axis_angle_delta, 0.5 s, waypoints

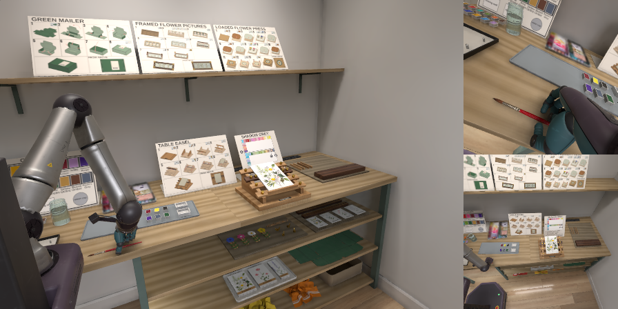R 332 -175 -4, 1 26 -97, 100 -4 0, 10, tips 18 29 106, 18 64 108, 6 43 72, -10 41 63, -21 39 58. Base. Camera -597 -272 580, 89 -36 -27, -38 -92 -4

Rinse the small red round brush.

position: 0.0 0.0 4.8; gripper: 2.6; thumb: -0.2 -1.0 0.1; index: -0.1 1.2 -0.1; middle: 0.0 0.1 0.2; ring: 0.0 -0.1 0.2; little: 0.0 0.0 0.2
